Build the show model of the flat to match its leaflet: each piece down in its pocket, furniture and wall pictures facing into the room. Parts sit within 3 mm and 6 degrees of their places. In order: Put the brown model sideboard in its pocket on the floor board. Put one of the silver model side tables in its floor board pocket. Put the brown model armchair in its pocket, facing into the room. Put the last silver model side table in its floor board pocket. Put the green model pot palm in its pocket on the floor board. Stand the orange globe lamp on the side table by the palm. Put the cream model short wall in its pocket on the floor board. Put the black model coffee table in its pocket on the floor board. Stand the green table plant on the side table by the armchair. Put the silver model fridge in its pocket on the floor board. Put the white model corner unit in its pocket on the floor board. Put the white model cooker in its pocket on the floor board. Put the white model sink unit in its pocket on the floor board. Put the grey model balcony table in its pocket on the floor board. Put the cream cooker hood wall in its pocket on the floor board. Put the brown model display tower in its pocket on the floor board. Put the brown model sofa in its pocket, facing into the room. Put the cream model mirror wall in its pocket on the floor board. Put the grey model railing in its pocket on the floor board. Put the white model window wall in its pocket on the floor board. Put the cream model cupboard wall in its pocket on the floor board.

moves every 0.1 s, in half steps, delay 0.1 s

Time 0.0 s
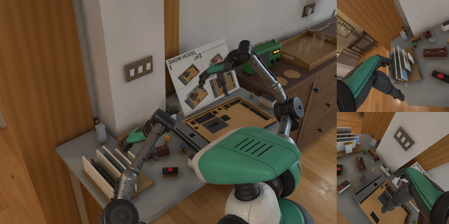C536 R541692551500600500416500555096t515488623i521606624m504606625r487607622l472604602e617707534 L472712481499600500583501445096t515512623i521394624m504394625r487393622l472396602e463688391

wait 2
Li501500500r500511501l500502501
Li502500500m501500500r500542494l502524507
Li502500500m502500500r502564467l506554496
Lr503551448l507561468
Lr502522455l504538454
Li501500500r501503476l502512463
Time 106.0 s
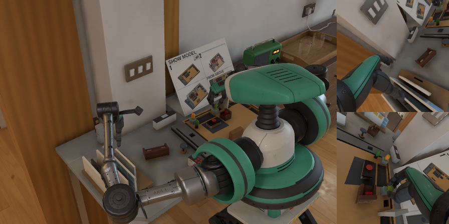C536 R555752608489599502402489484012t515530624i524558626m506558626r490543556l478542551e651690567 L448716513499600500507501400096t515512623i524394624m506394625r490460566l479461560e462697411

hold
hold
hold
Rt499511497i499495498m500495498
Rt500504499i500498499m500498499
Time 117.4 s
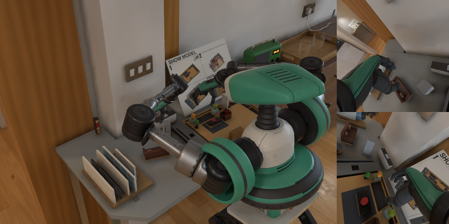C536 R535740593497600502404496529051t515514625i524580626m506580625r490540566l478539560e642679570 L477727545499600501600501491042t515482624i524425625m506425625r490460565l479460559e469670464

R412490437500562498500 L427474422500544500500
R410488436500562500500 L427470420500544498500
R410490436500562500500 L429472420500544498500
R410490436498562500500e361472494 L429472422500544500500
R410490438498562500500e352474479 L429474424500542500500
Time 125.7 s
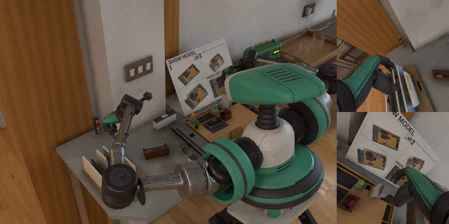C536 R571732621501600504442498582046t514516624i524577625m506576625r490542558l478541553e661685560 L448716513500600500576500435042t515482624i524425625m506425625r490460566l479461560e462678411

Rl501500502
R504500500500502500500t500499500i500501500m500501500r500499504l500500502
R518502500500512500500r500500502
R534508503500526500500l501499502
R555514507498542500500
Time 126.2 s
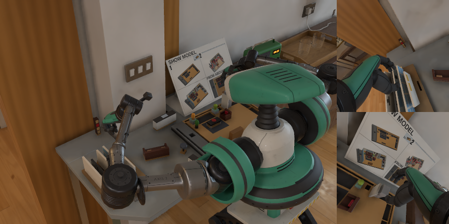C536 R573732621501600503445498583047t515515624i524578625m506578625r490540566l478540559e662685560 L448716513500600500576500435042t515482624i524425625m506425625r490460566l479461560e462679411

R569520510498552500500
R575522511500558500500
R577522509500560500500
R579520509500560500500
R579522509498560500500
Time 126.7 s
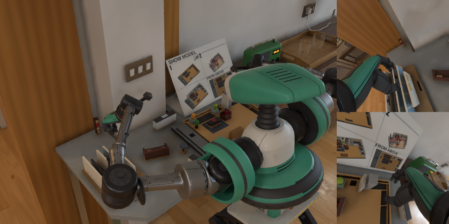C536 R589737623501600502486498599048t515515624i524578625m506578625r490541566l479539560e667688556 L448716513500600500576500435042t515482624i524425625m506425625r490460566l479461560e462679411

R579522511498560500500
R579522511500562500500
R579522511500562500500
R577520509500560500500
R571518510500556500500
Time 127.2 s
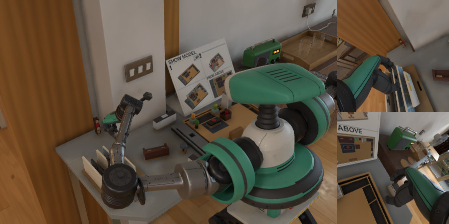C536 R610742626501600501539499592048t515515624i524578625m506578625r490541566l479539560e670690553 L448716513500600500576500435042t515482624i524425625m506425625r490460566l479461560e462679411

R565516508500550500500
R553514507500540500500
R543512504500532500500
R524506502500518500500
R508502501
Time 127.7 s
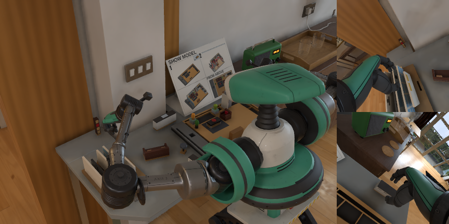C536 R626747628500600501574500567048t515515624i524578625m506578625r490541566l479539560e670690553 L448716513500600500576500435042t515482624i524425625m506425625r490460566l479461560e462679411

hold
hold
R500520498498502498500t500503500i500497500m500498500
R500540498t500505500i500495500m500495500
R500548498t500505500
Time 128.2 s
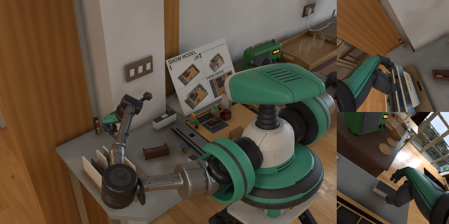C536 R626749628501600500575500566046t515516624i524577625m506577625r490541566l479539560e670690553 L448716513500600500576500435042t515482624i524425625m506425625r490460566l479461560e462678411

R500538500t500505500i500496500m500495500
R500522498t500504500i500496500m500495500
Rt500504500i500496500m500495500
Rt500504500i500496500m500495500
Rt500504500i500496500m500495500
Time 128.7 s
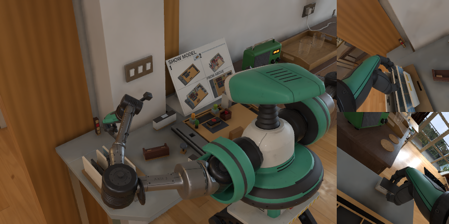C536 R626756628501600500575500566032t515523624i524570625m506569625r490541566l479539560e669690554 L448716513500600500576500435042t515482624i524425625m506425625r490460566l479461560e462679411

R500500500t500504500i500496500m500495500
Rt500499500i500496500m500501500
Rt500502499i499500500m500499499
Rt500508498i499498499m500496498r500500499l500500499
R498496500t501515497i499496499m500493498r500500497l500500497
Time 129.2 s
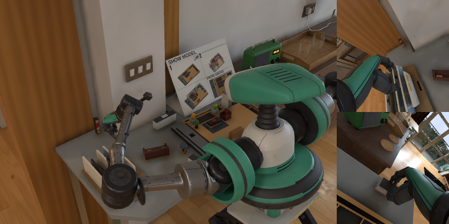C536 R626756628501600500575500566027t515525624i524567625m506567625r490541566l479539559e669690554 L448716513500600500576500435042t515482624i524425625m506425625r490460566l479461560e462679411

R490478501500490500500t501515497i499494499m500493498
R478460502500478502500r500500497l501500497
R462452503498460504500i499493498m499492497r500500497l501501498
R448454507497446506500l501501498
R440460507495438506500r500500497l500500498
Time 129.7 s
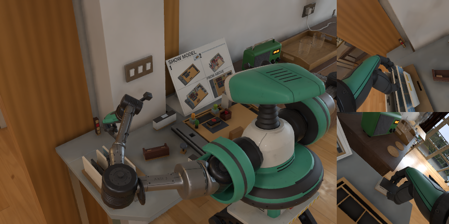C536 R620749629499600499560502580025t515526624i523567625m506567625r490540562l479540555e670690553 L448716513500600500576500435042t515482624i524425625m506425625r490460566l479461560e462679411

R438470507495436506500
R436480508494436505500r500501497l500500498
R436486508494436505500
R436492508494436505500
R438498505492434505500r500501498l500501498
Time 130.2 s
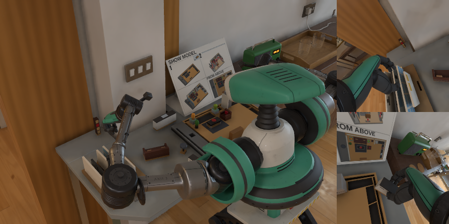C536 R604743630498600492508508599025t515526624i523567625m506566625r490541558l479540553e670689554 L448716513500600500576500435042t515482624i524425625m506425625r490460566l479461560e462679411

R438506505492436503500
R438508507492436503500
R442512507494442503500r499501499l500501499
R448512507494450501500e466490527
R458512504496460500500
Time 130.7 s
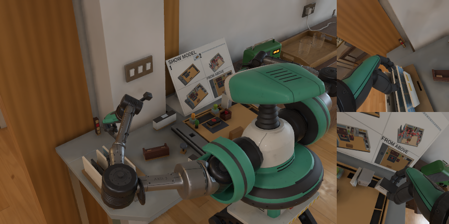C536 R588745632504599485452515587025t515526624i523567625m506566625r490542556l478542551e661688561 L448716513500600500576500435042t515482624i524425625m506425625r490460566l479461560e462678411

R470508503498470500500
R486508501498482500500
hold
R500498500
hold
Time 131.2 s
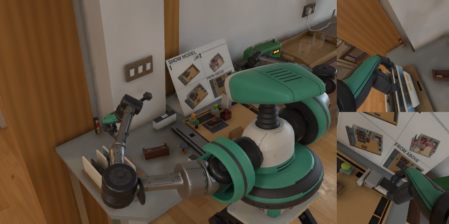C536 R584747632506599484440516578025t515526624i523567625m506566625r490543556l478542551e658687563 L448716513500600500576500435042t515482624i524425625m506425625r490460566l479461560e462678411

Rt500513497
hold
R498506498
R494518495
R494522495500498500500
R496516496
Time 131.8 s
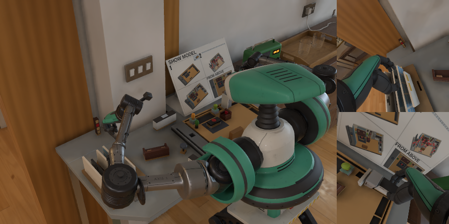C536 R584748632506599484440516579025t515526624i523567625m506566625r490543556l478542551e658688563 L448716513500600500576500435042t515482624i524425625m506425625r490460566l479461560e462678411

R500510502
R503504510
R505502508508500501500
R506504495521502506500
R507508485527502508500
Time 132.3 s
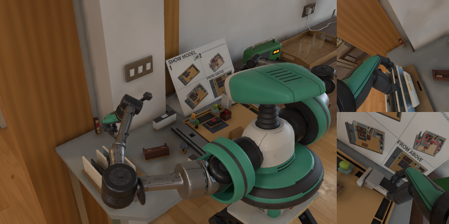C536 R583751632506599486439515578025t515526624i523567625m506566625r490543556l478542551e657688563 L448716513500600500576500435042t515482624i524425625m506425625r490460566l479461560e462678411

R505508486523500508500
R501508490514500505500
R499506494504500502500
hold
R500502498
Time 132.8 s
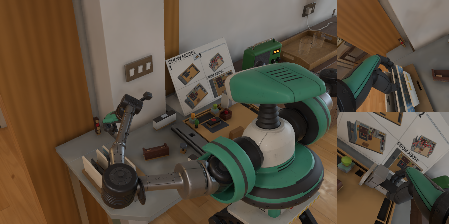C536 R584753630501600501439500580025t515526624i523566625m506566625r490543556l478542551e664690558 L448716513500600500576500435042t515482624i524425625m506425625r490460566l479461560e462678411

Rt499514496i500495499m500494498
hold
R500500500
R500502500t500507498i500497499m500496499
Rt500500501i499500500m500499500
Rt500499500i500501500m500501500
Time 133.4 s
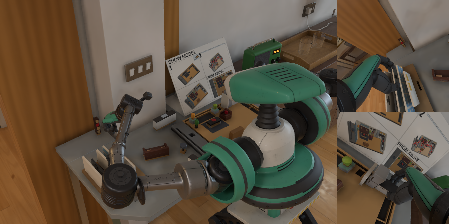C536 R584753630501600501439500580026t515525624i524567625m506566625r490543556l478542551e664690558 L448716513500600500576500435042t515482624i524425625m506425625r490460566l479461560e462678411

Rt500499500i500502500m500502500
R500492500t500498500i500503500m500502500
R500474500t500497500i500503500m500503500
R500456500500500500500t500494500i500506500m500507500r500500503l500499503
R500446498r500499504
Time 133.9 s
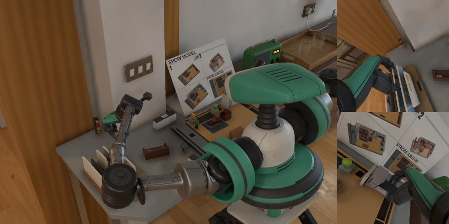C536 R584750630501600501439500580033t514522625i523570625m506569625r490543556l478542551e664689558 L448716513500600500576500435042t515482624i524425625m506425625r490460566l479461560e462678411

R500454500r500498507l501498506
R500476500t501499500l501499503
Rr500500503
R500500500r500500502l500500502
Rr500500502
R500486498t500497500i500504500m500503500
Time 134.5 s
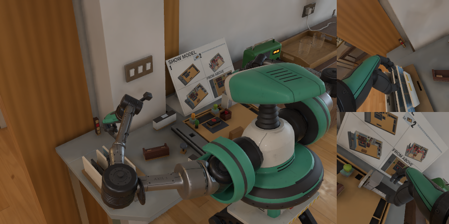C536 R584743630501600500439500580042t515518624i523575625m506575625r490541564l478540557e665689558 L448716513500600500576500435042t515482624i524425625m506425625r490460566l479461560e462678411

R498462496500498500500r500500502l500500502
R488442479500492500500m500503500
R474436452500480500500t500499500l501500501
R461454425500470500500
R452482410500462500500
